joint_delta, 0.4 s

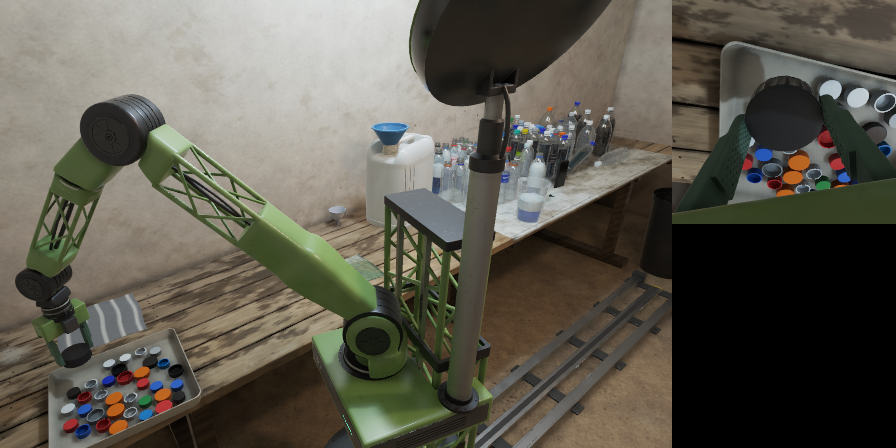R joints 24 42 104 0 35 26, 787 -320 796, 0 0 -100, -77 -63 0, 68. Torso joints 530. Base. Camera 405 740 1569, -30 -85 -43, -94 35 -4

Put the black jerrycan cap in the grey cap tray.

R497514500501486671490 B500500500
